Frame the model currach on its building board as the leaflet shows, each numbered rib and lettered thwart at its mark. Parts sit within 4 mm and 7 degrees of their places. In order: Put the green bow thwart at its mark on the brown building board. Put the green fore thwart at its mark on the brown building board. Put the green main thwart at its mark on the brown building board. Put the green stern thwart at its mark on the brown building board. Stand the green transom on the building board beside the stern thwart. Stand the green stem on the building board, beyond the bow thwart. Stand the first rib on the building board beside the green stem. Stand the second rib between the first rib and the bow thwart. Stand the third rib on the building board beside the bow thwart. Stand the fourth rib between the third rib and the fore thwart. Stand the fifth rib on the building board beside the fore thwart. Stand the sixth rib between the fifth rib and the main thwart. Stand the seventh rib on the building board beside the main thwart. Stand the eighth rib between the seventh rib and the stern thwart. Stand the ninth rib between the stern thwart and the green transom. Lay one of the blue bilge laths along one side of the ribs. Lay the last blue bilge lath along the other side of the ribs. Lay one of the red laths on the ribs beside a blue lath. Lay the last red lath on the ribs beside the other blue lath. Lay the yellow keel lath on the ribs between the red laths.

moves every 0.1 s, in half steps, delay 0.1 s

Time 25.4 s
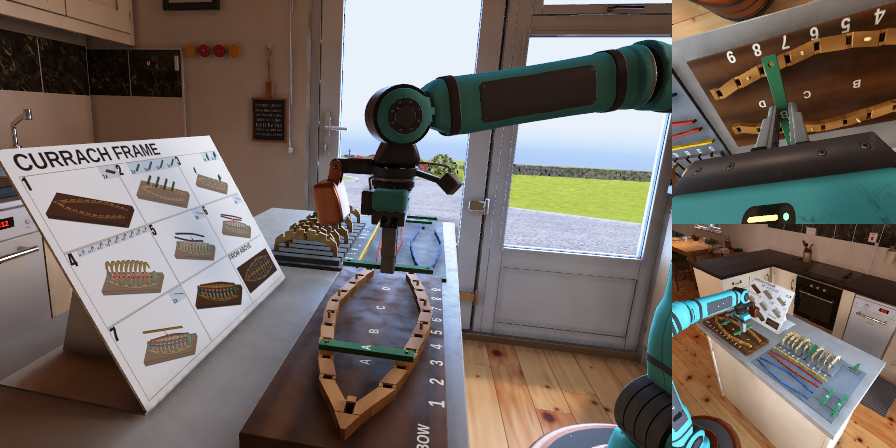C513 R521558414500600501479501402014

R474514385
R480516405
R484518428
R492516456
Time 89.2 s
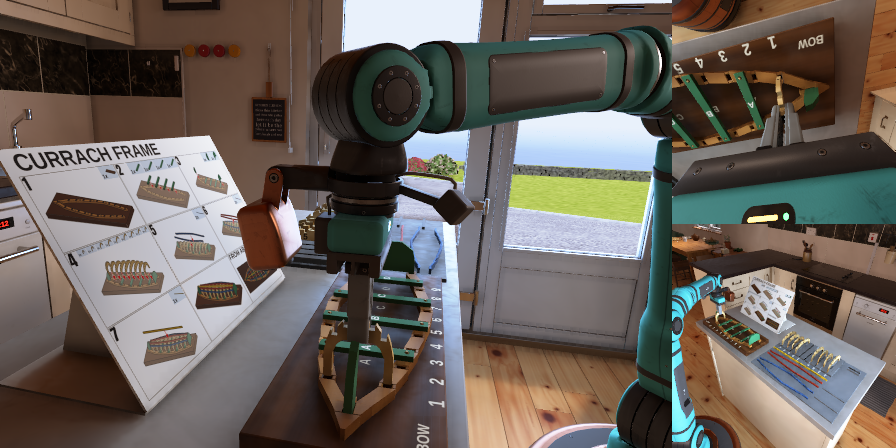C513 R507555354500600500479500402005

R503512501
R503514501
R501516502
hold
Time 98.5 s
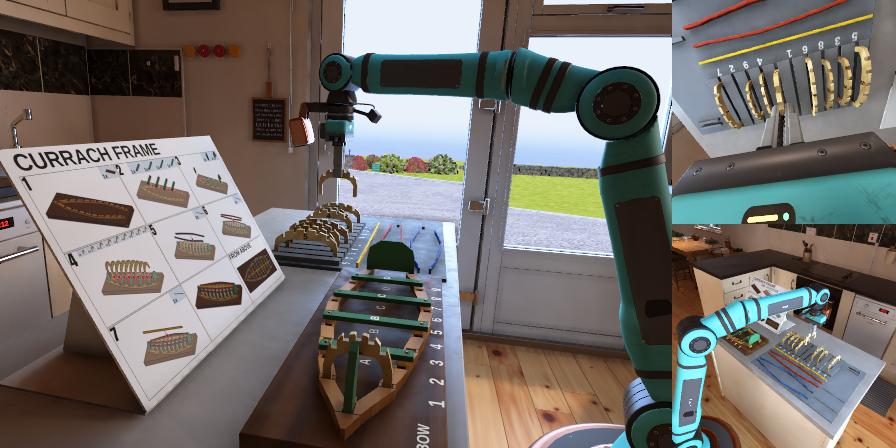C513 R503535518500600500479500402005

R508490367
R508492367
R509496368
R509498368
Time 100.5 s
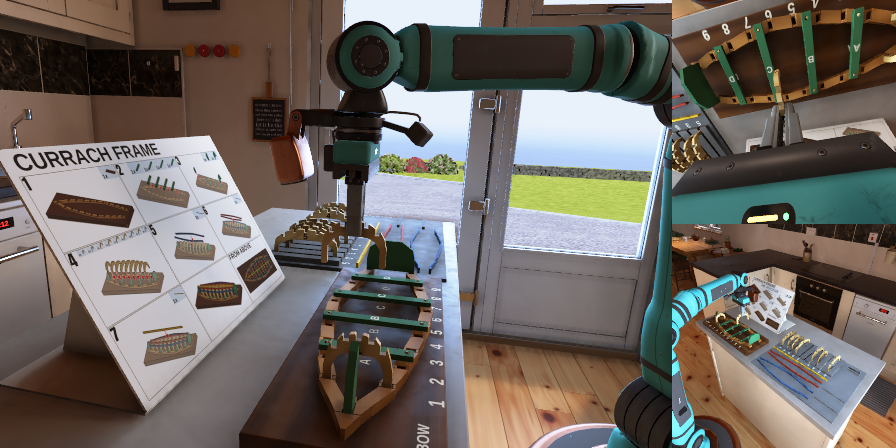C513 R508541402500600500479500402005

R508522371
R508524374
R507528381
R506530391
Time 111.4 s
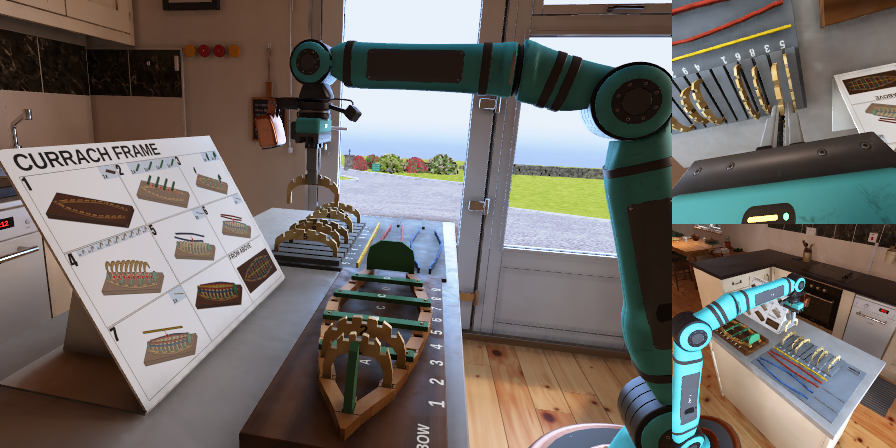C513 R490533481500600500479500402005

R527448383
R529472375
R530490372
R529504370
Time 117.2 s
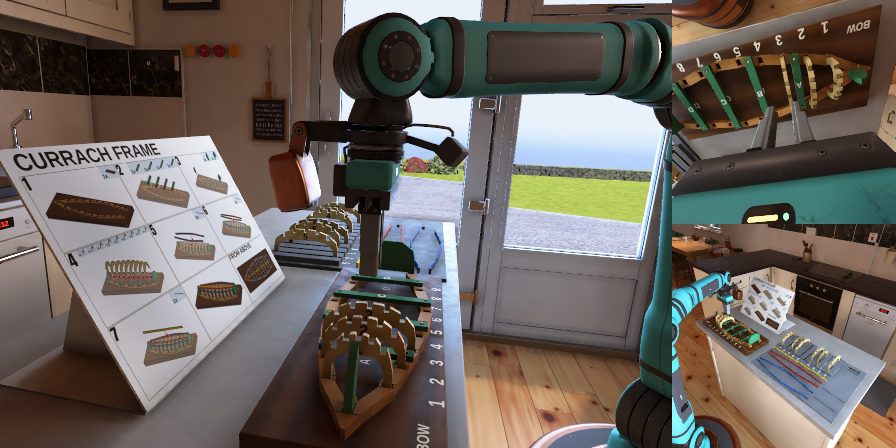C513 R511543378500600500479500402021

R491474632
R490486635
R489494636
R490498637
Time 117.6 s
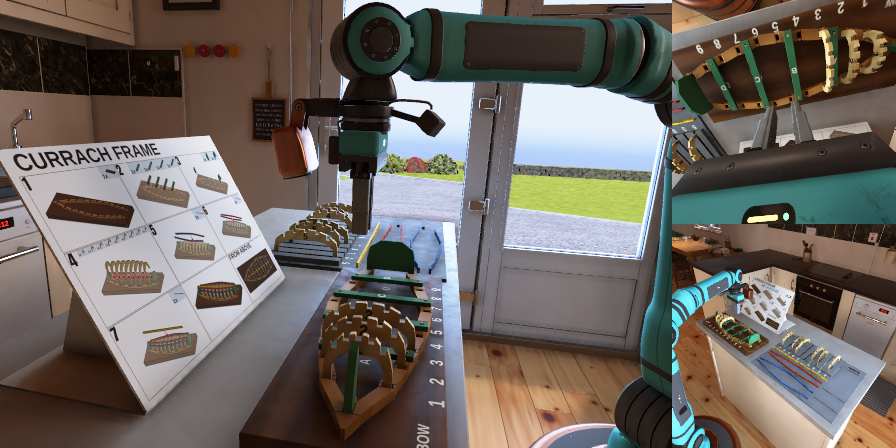C513 R509537399500600500479500402021

R490502637
R490504637501500502500
R490508637
R490510637
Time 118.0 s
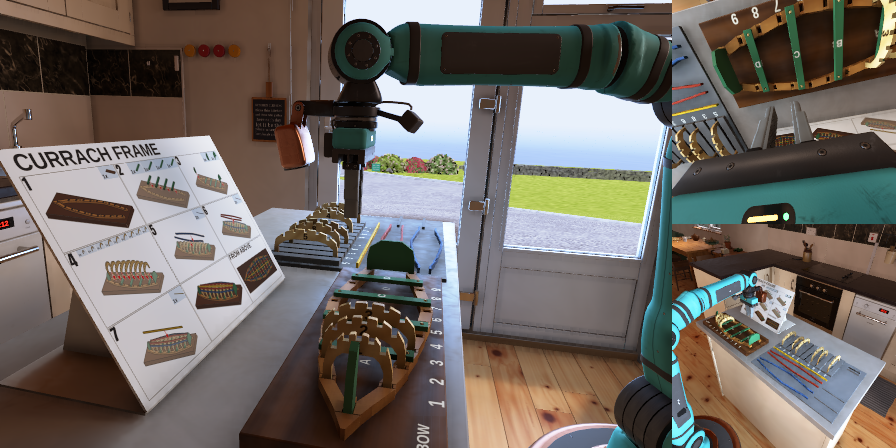C513 R507538423500600499479499402021

R490510637
R489510636
R489512636
R489514636
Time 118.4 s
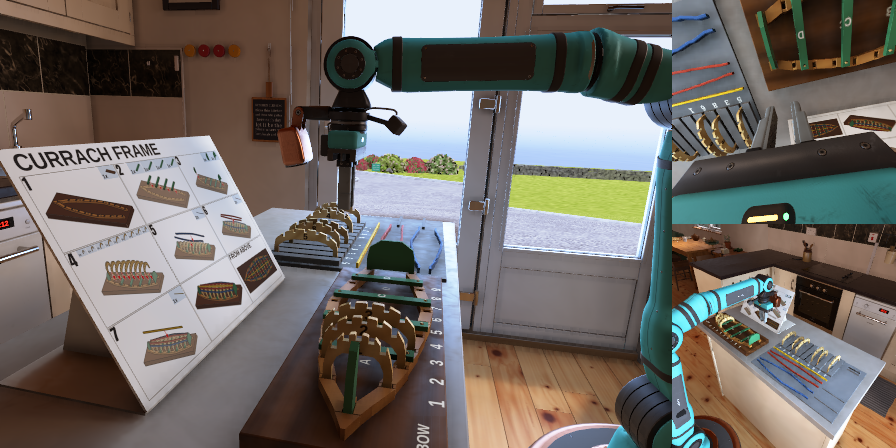C513 R505539447500600499479499402021

R489516636
R489514636
R489514636
R489516636
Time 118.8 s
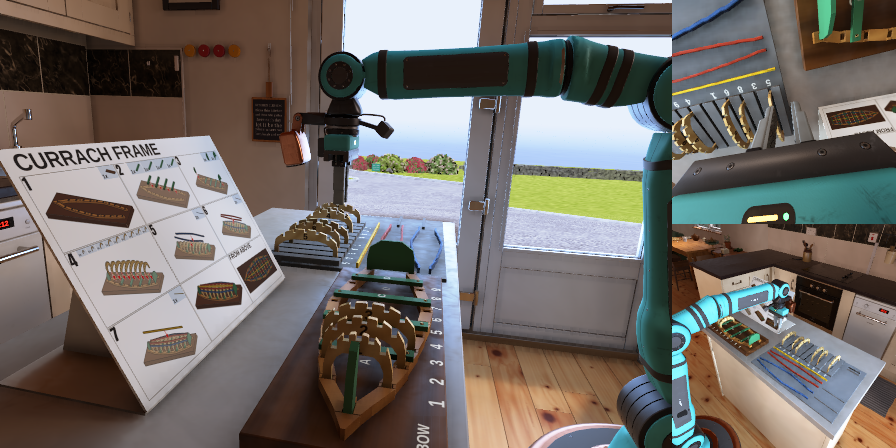C513 R503542471500600499479499402021

R489518636
R489518633
R489520633
R489520633
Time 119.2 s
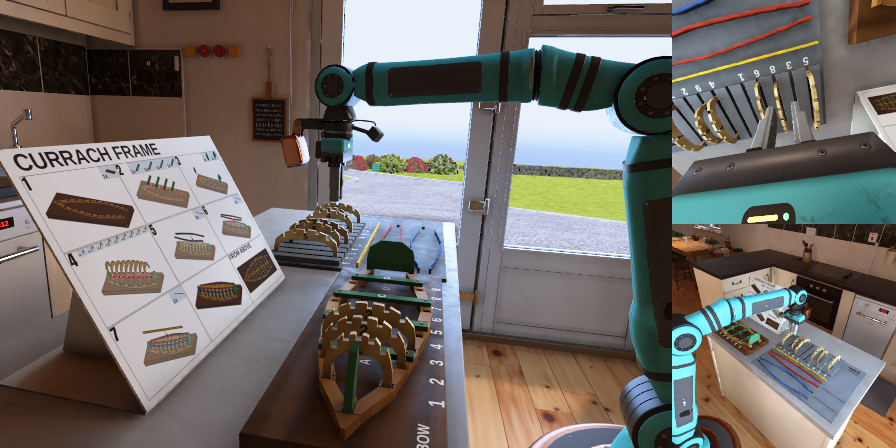C513 R501545495500600499479499402021

R489524633
R488526627
R489528617
R493528596
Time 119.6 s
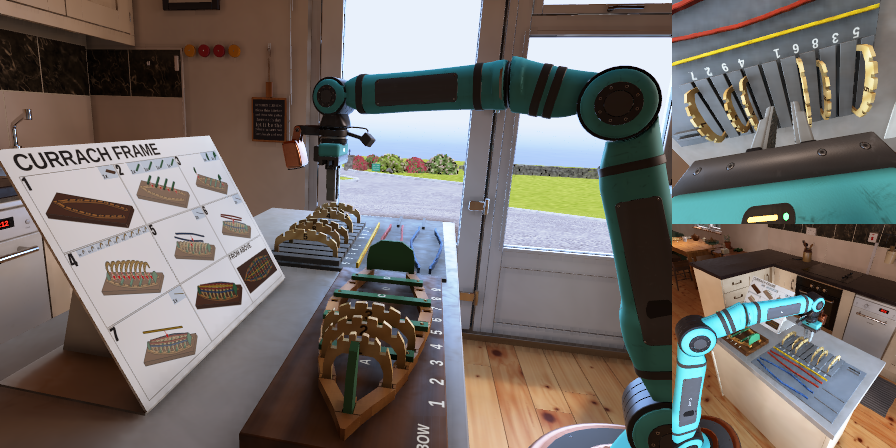C513 R499549518500600499479499402021

R495528573
R499522545
R499516522
hold
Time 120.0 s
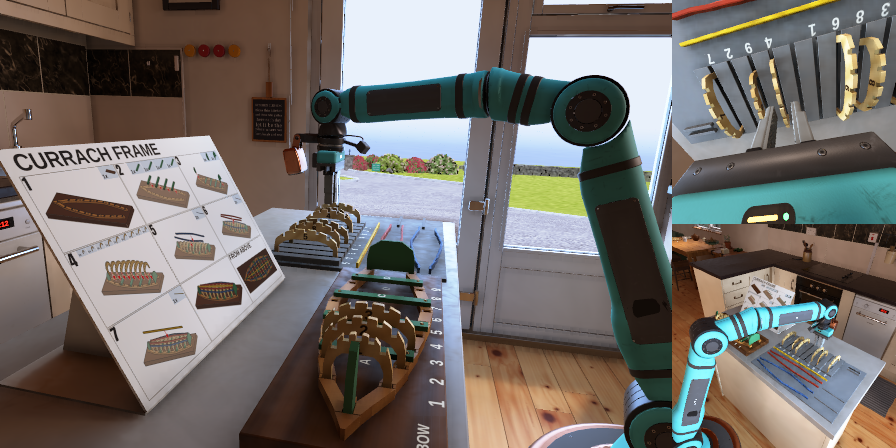C513 R498555533500600499479499402021

hold
hold
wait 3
R501496495
hold
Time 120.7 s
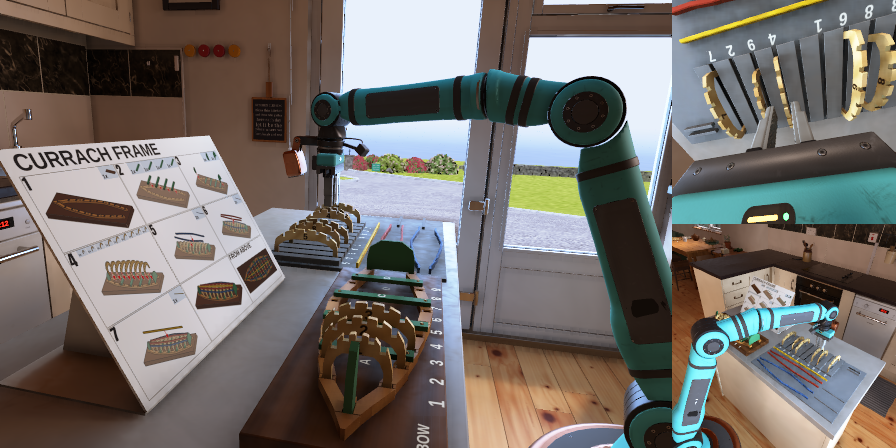C513 R498556534500600500479500402021

hold
hold
R501512497
R501528497
R501538497
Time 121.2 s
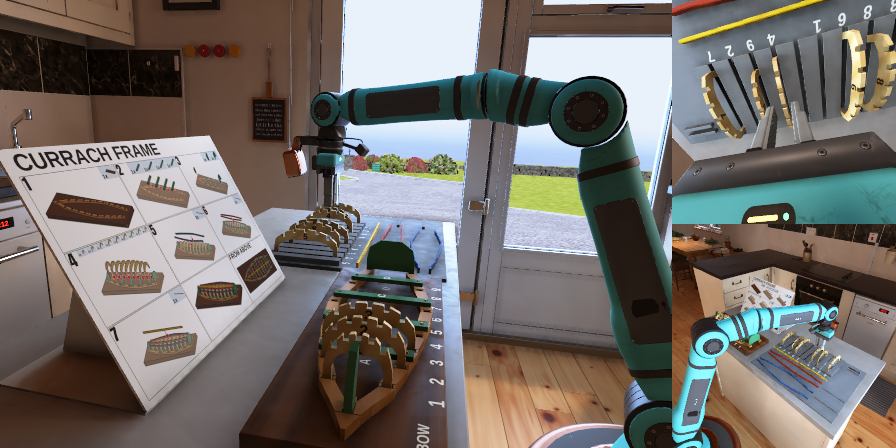C513 R498556533500600500479500402021

R501536497
R502524496
R502514496
hold
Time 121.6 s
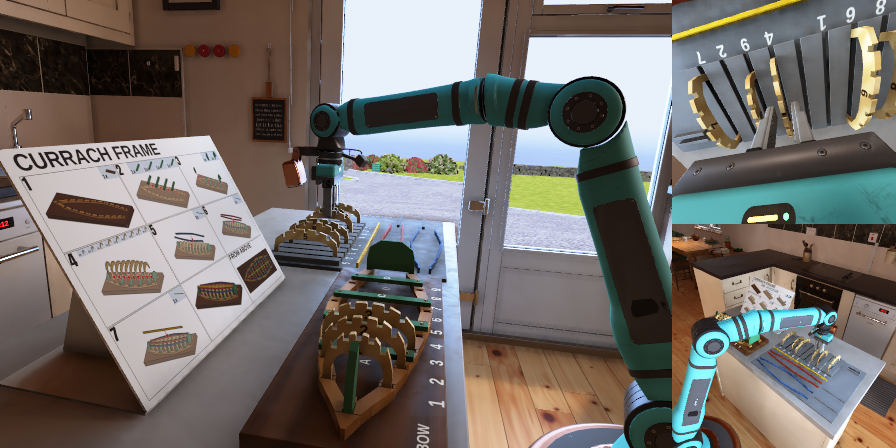C513 R498563533500600500479500402021

hold
R502498499
R502498499500500500479
hold
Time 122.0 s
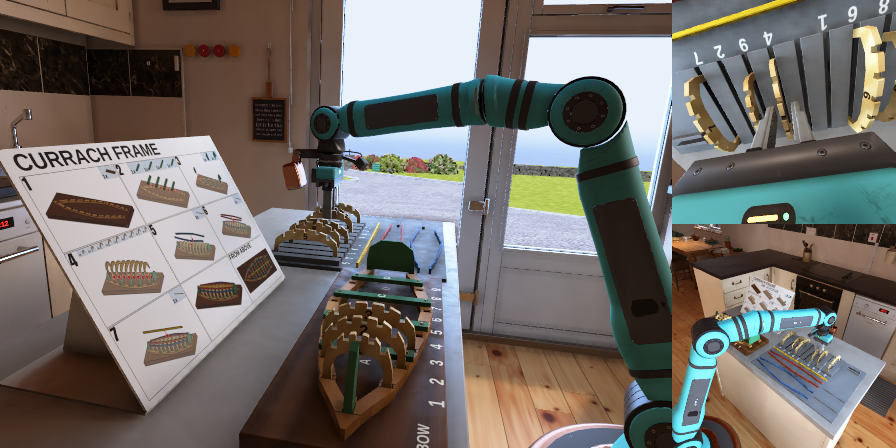C513 R498564533500600500479500402021

hold
hold
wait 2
R502472496
R502444492
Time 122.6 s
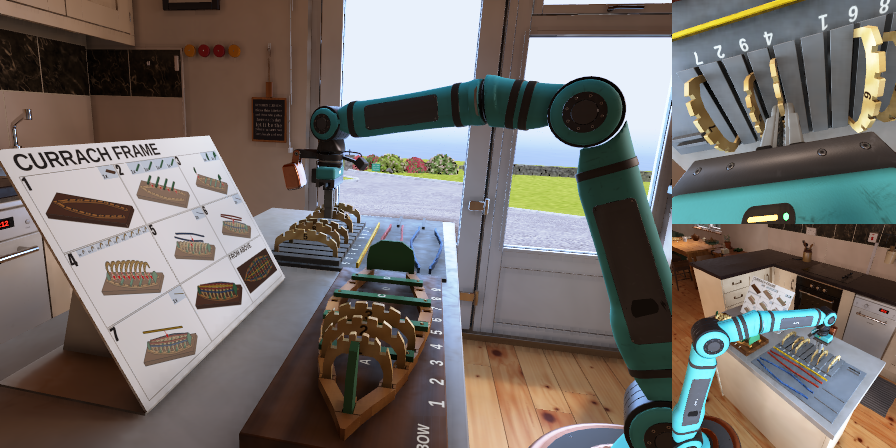C513 R498564533500600500479500402005

R504412476
R506400456
R510404428
R512418404
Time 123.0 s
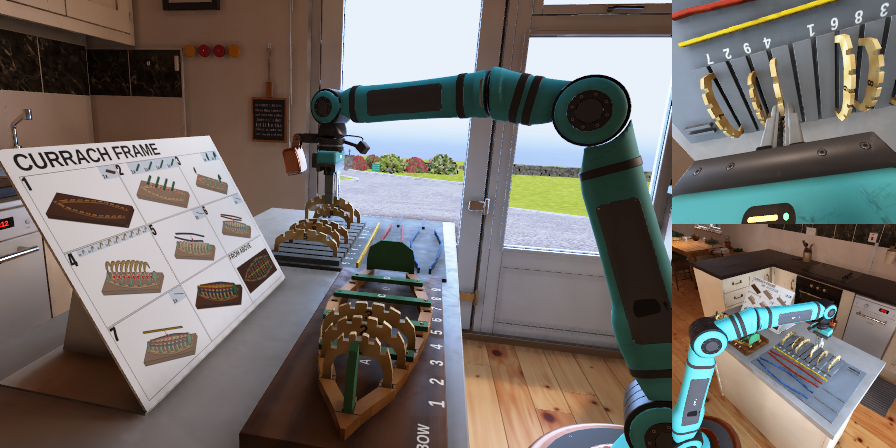C513 R498552530500600500479500402005

R515440386
R516454376
R517470373
R515478371
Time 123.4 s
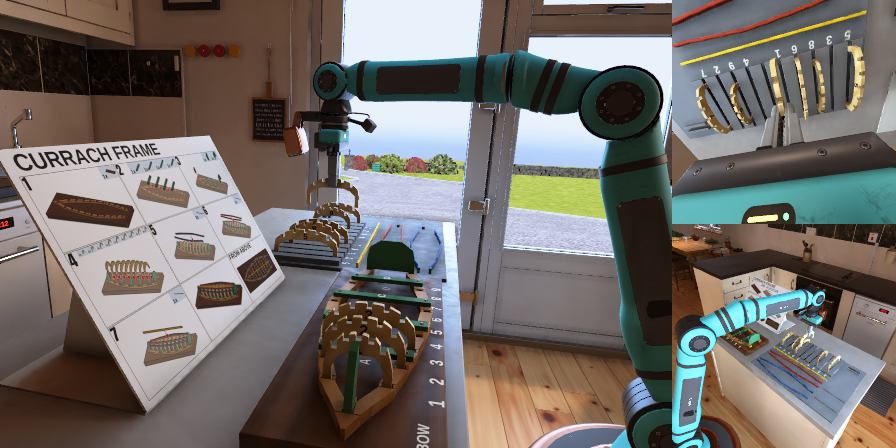C513 R500540512500600500479500402005

R517486370
R516490369
R516490369
R516492369
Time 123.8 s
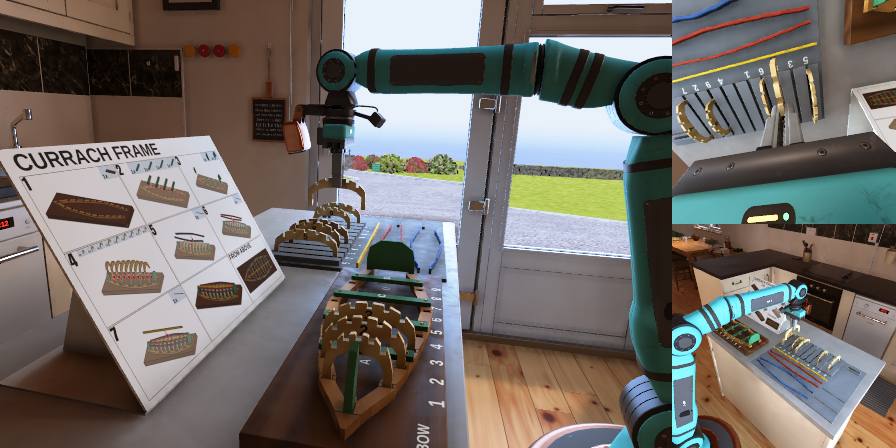C513 R503537489500600500479500402005

R516492369
R518492368
R516492369
R517494370
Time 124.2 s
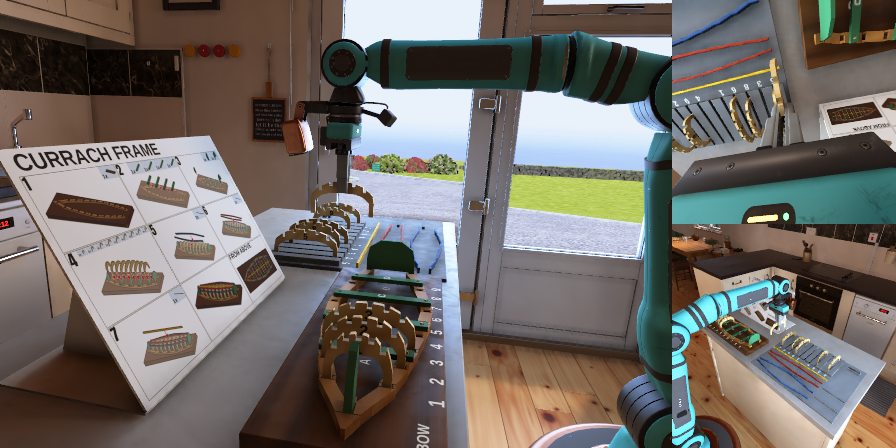C513 R505536466500600500479500402005

R517494370
R517496370
R516496369
R516498369
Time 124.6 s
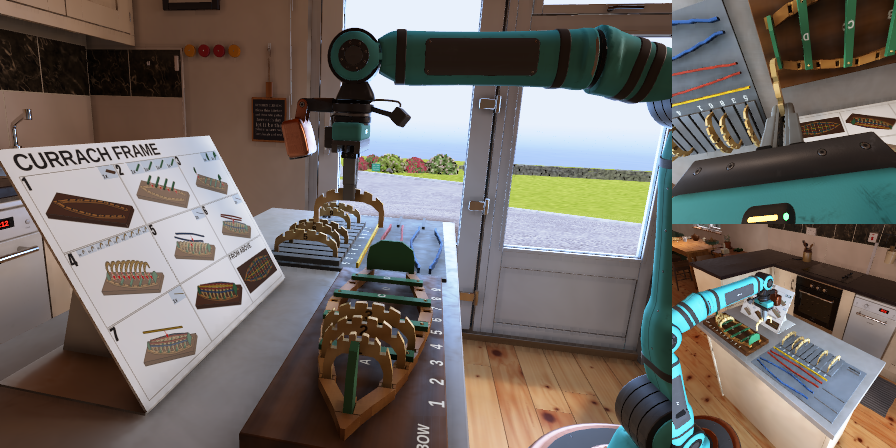C513 R507536443500600501479501402005

R516504369
R515508371
R515512371
R515514371
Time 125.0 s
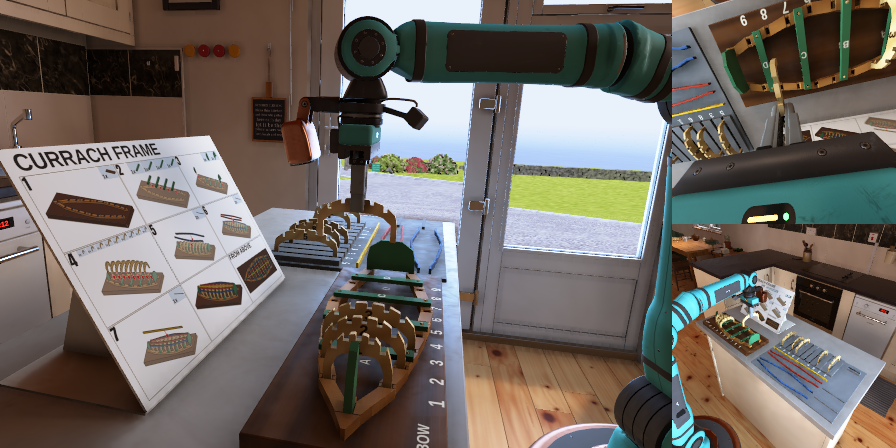C513 R510536420500600501479501402005

R517522373
R516532376
R514546388
R512556404
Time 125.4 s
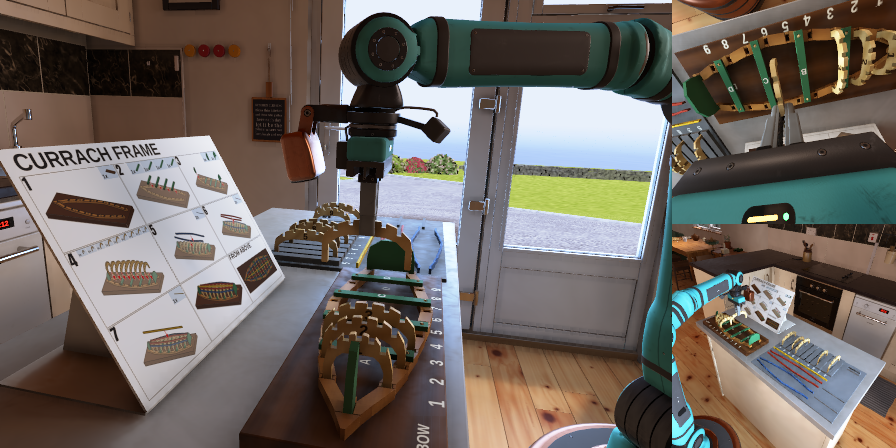C513 R512540398500600501479500402005

R508556432
R506550459
R505538481
R503526493
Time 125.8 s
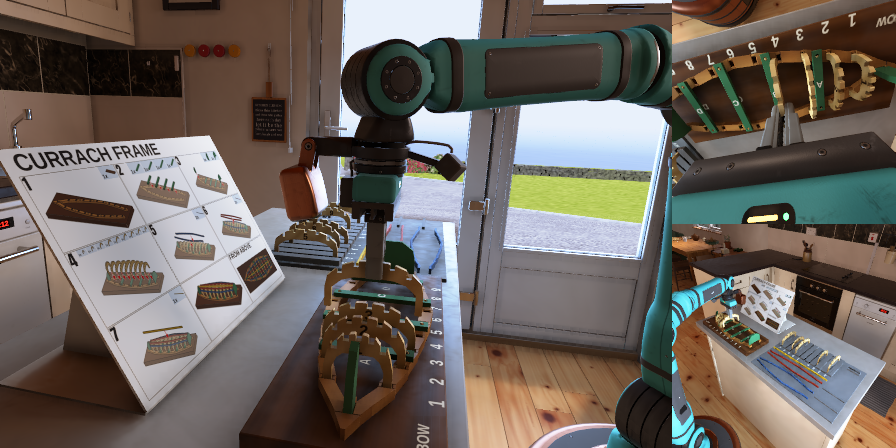C513 R514550384500600500479500402005

R503514498
hold
hold
hold
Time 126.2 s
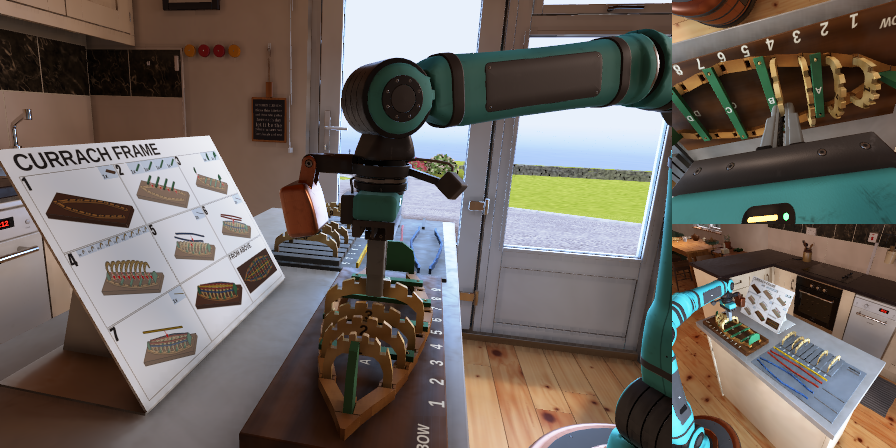C513 R514554383500600500479500402005

hold
hold
R502498503
R501498506
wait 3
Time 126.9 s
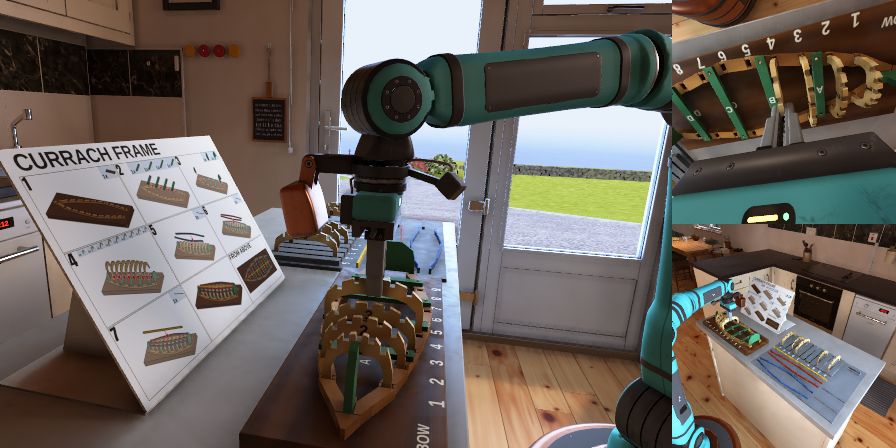C513 R514554383500600500479500402005

R504500502
R502502503
R502506503
R501510502
R503512501
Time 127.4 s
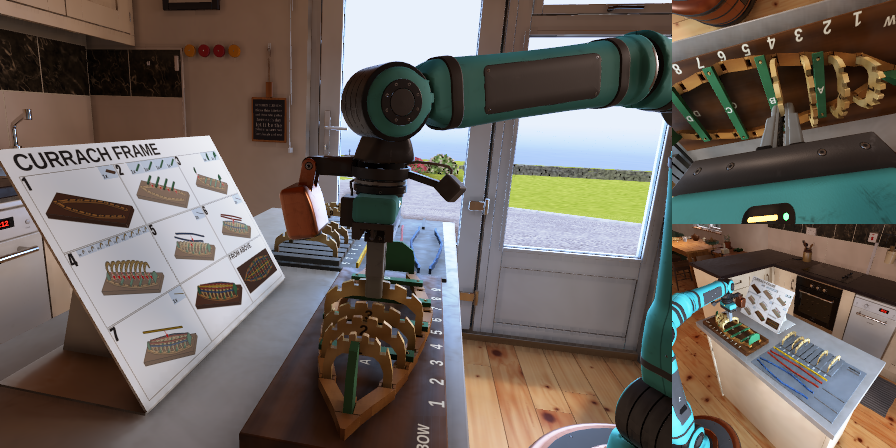C513 R514555383500600500479500402005

R503512501
R503514501
R501514502
hold
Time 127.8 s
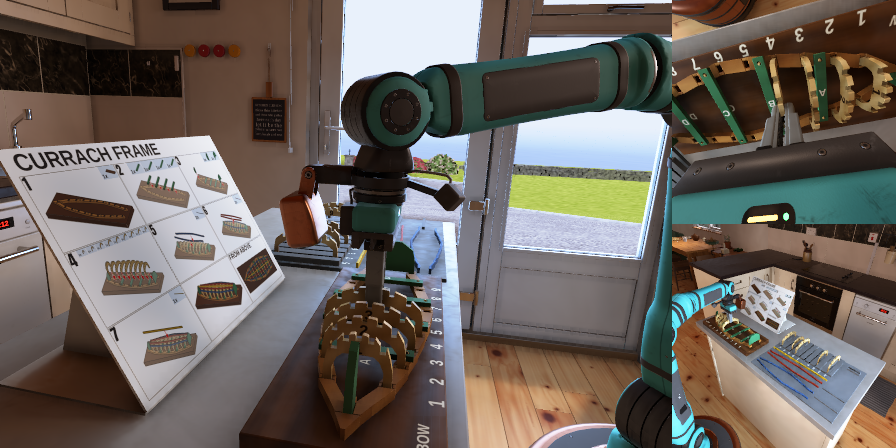C513 R514558383500600500479500402005

hold
R501500502
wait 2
R501498502500500500510
R501498502500500500507
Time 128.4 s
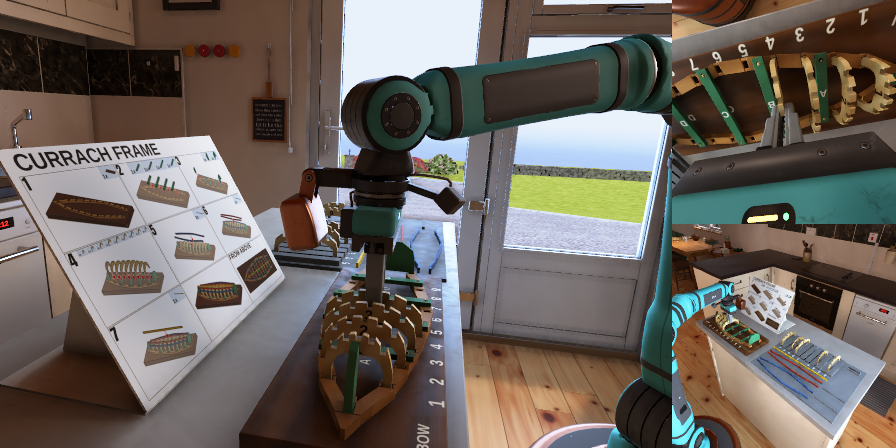C513 R514558383500600500479500402007

R503496501
hold
hold
hold
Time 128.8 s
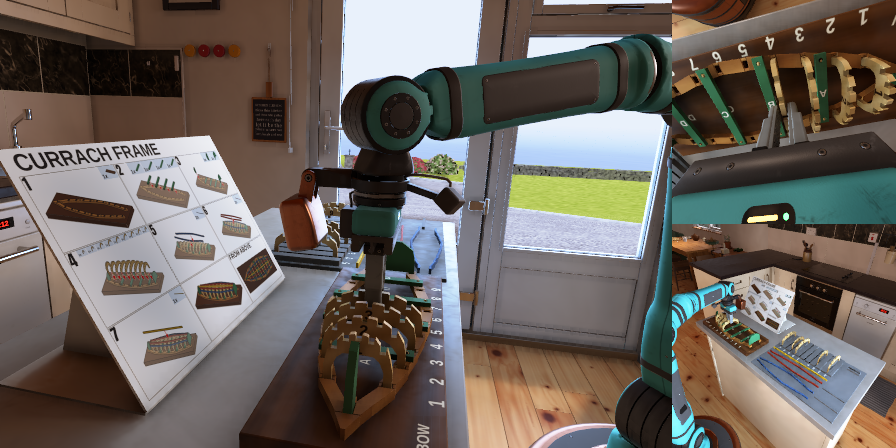C513 R514558383500600500479500402012

hold
hold
R502492503
R502470503
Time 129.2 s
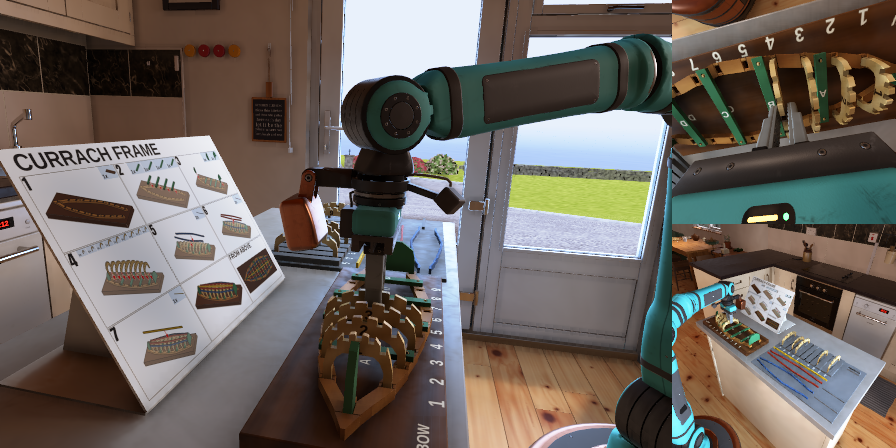C513 R514558383500600500479500402012

R502442503
R500410512
R497390525500500500509
R487388552
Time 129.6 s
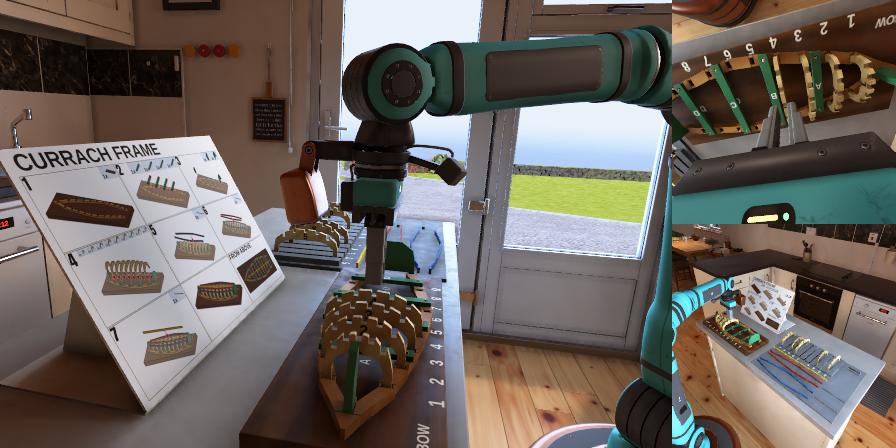C513 R514548384500600500479500402014

R479398578
R472414601
R471426614
R469436619
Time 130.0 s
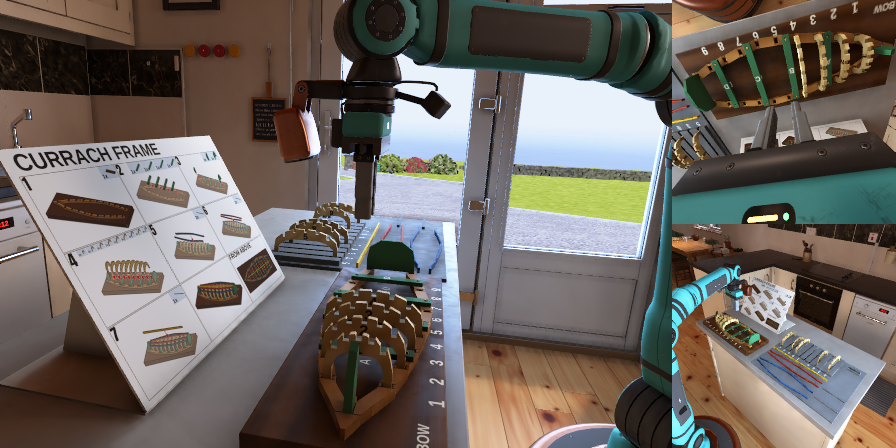C513 R510531398500600499479499402021

R469442622
R467444623
R465446624
R465446624
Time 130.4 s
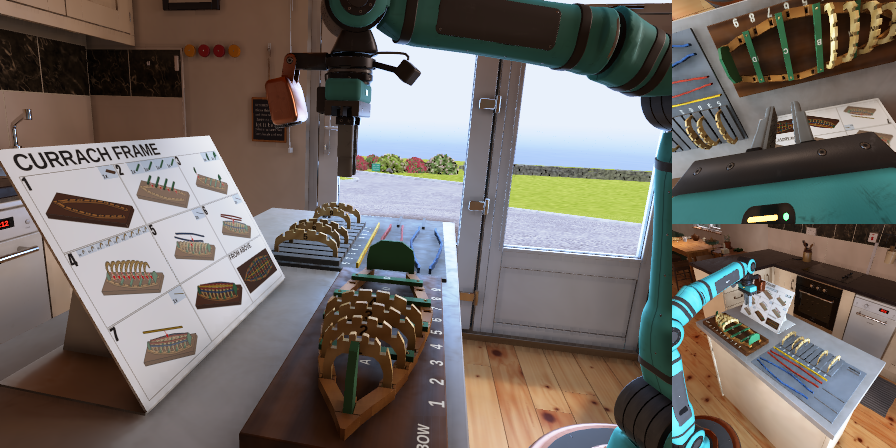C513 R504520419500600499479499402021

R466448626
R466452626
R466460628
R464476629
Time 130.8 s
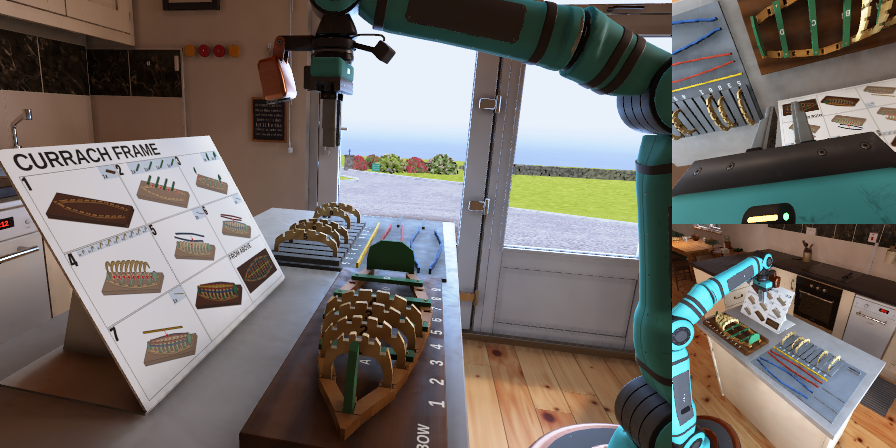C513 R498512441500600499479499402021

R465494631
R466520626
R468544617
R472574601
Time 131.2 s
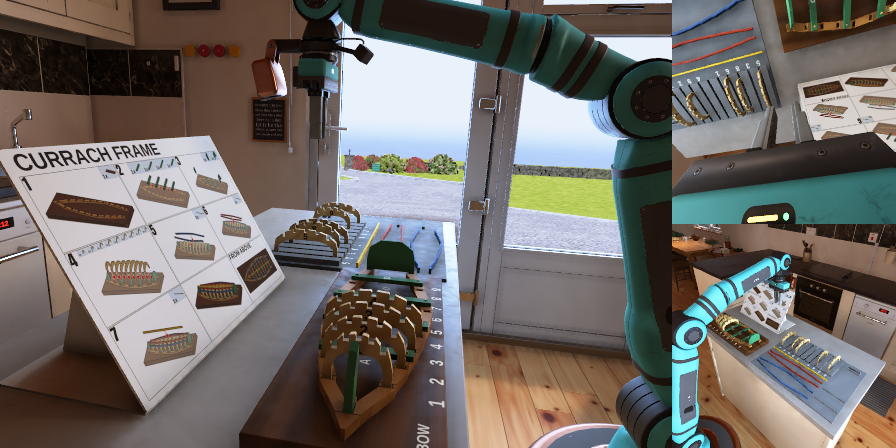C513 R491512463500600499479499402021

R477598582
R485616560
R488624542
R493622527
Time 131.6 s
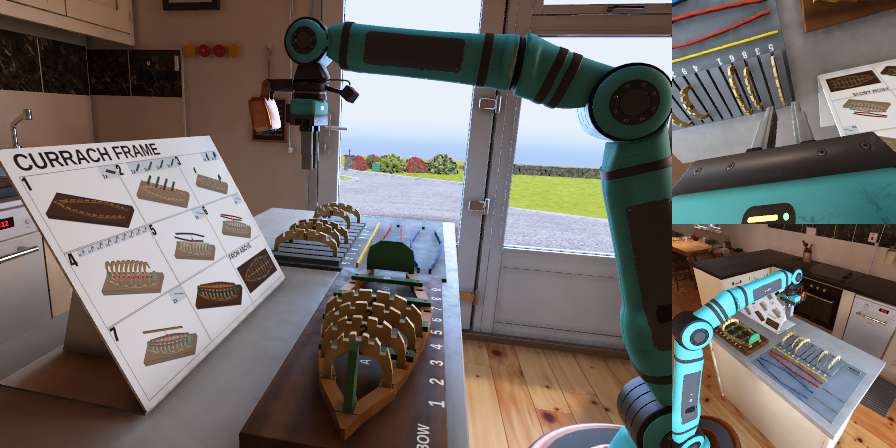C513 R487529478500600499479499402021

R498616515
R500600507
R502584503
R501556502
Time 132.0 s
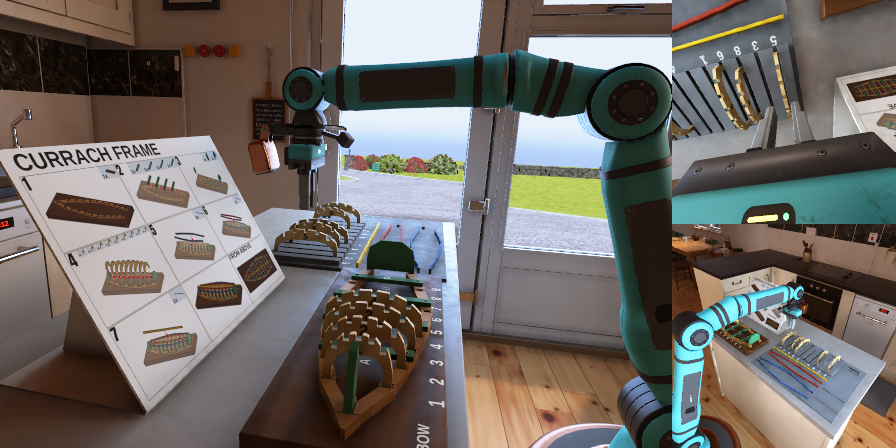C513 R486549481500600500479500402021

R502532499
R502512499
hold
hold
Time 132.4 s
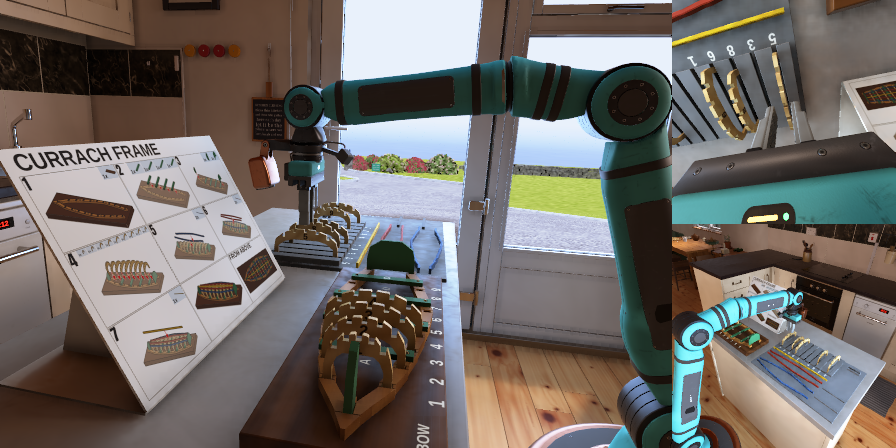C513 R486556481500600500479500402021

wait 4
R502498496
hold
hold
hold
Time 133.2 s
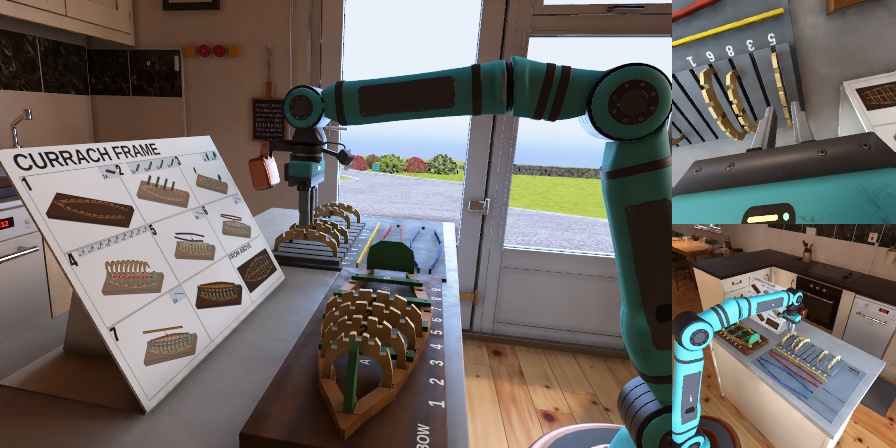C513 R486556481500600500479500402021

R502512499
R501528497
R501538497
R502536499
R502526499
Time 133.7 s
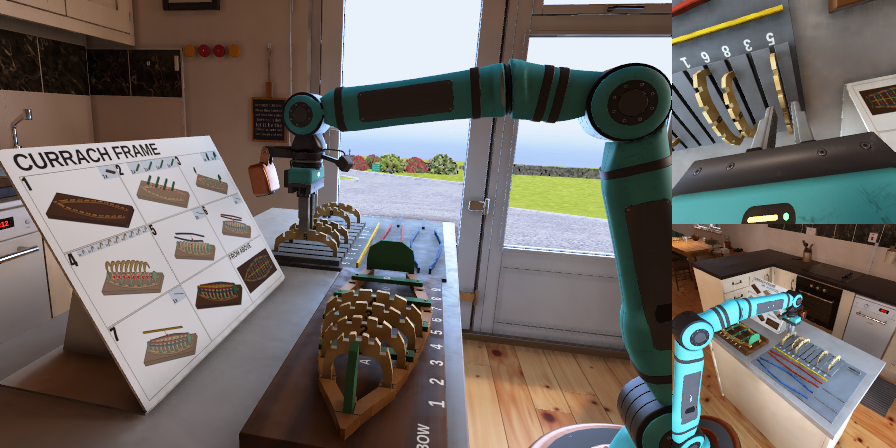C513 R486560480500600500479500402021

R502514499
R502504499
hold
R502498499500500500479
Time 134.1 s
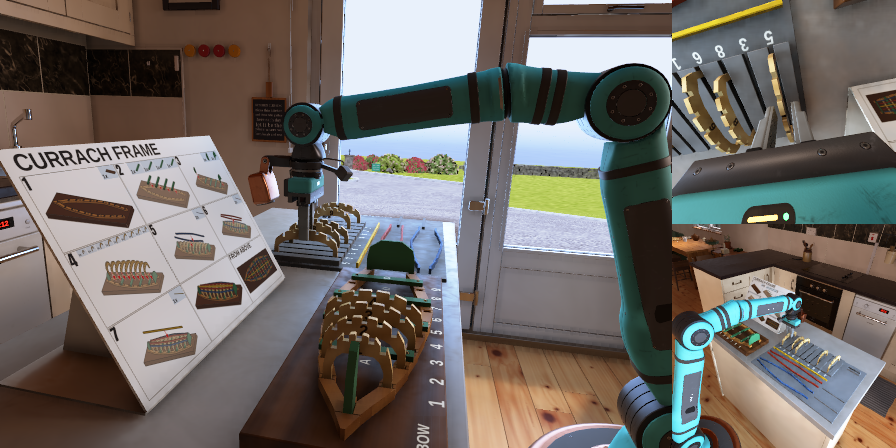C513 R486564480500600500479500402021

hold
hold
hold
hold
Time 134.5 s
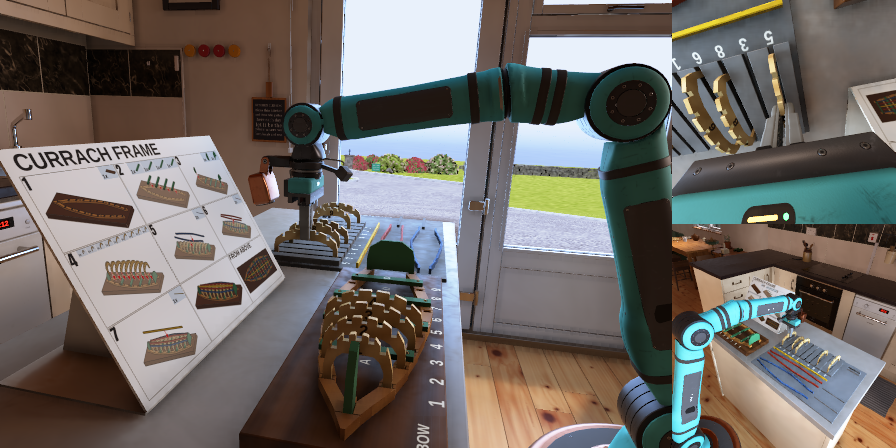C513 R486564480500600500479500402005

hold
R502472499
R502444499
R503410498
R505390497
R505376492
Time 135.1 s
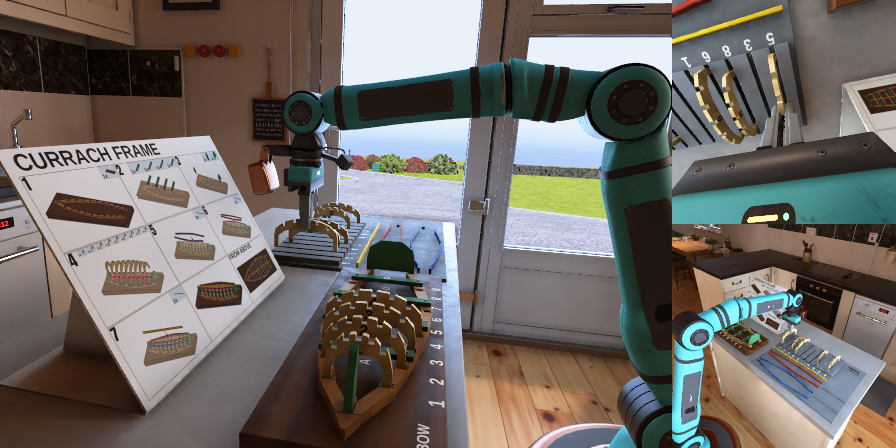C513 R486556480500600500479500402005

R506372487
R509372473
R516380457
R525398433
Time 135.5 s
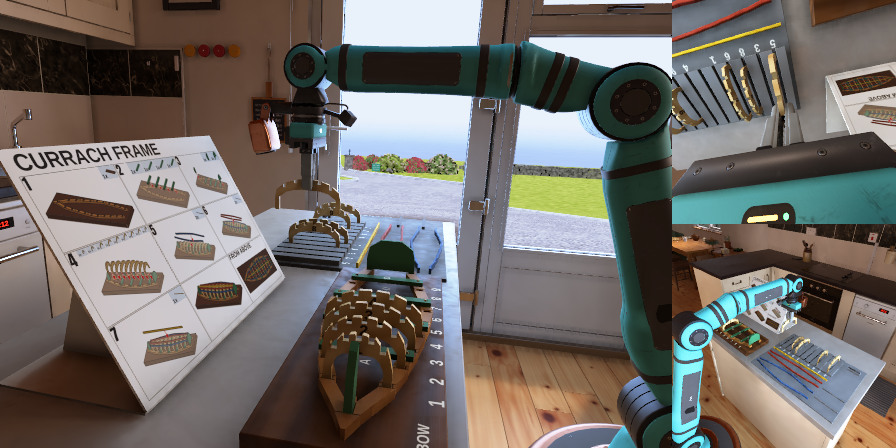C513 R487534478500600500479500402005

R531424413
R537464396
R541500386
R543528382
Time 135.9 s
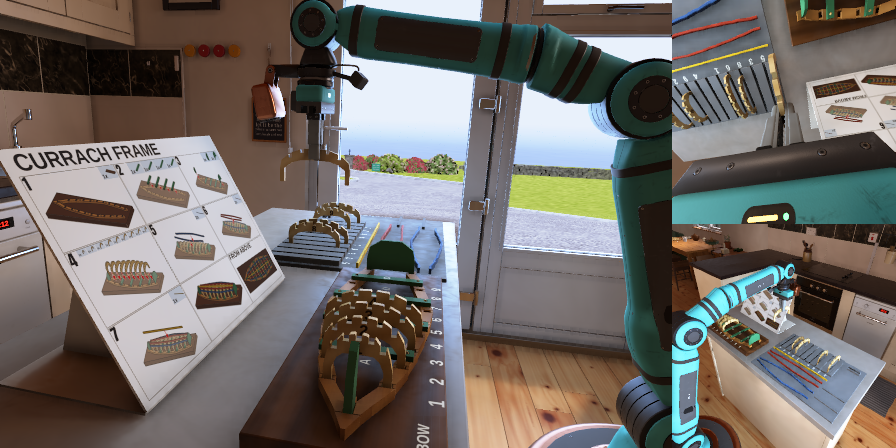C513 R492520465500600500479500402005

R544540384
R543544385
R541544386
R541544386
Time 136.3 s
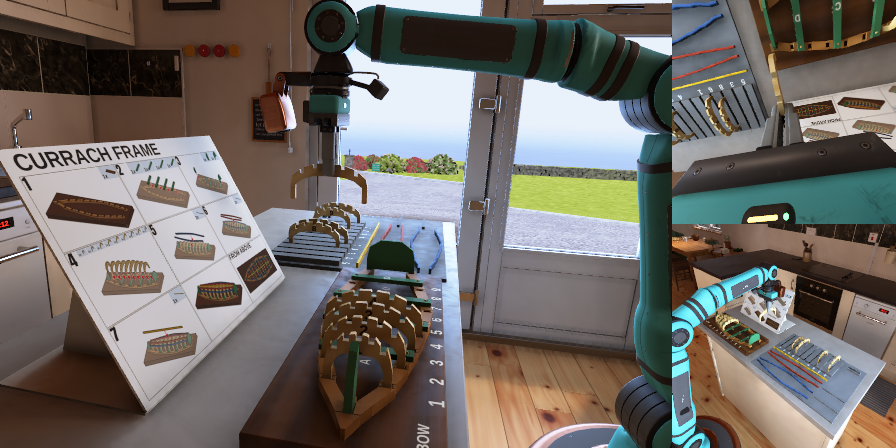C513 R499527444500600500479500402005

R541544386
R543544385
R541546386
R542550388
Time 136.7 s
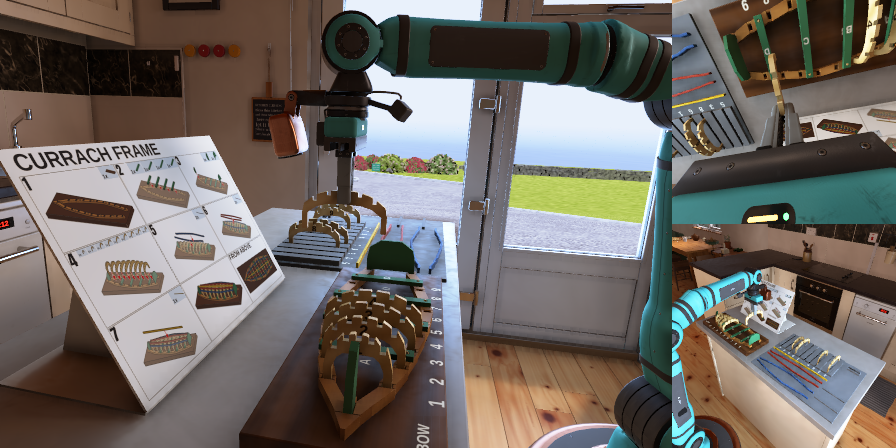C513 R505535424500600500479501402005

R541552391
R538554397
R535554407
R527550425
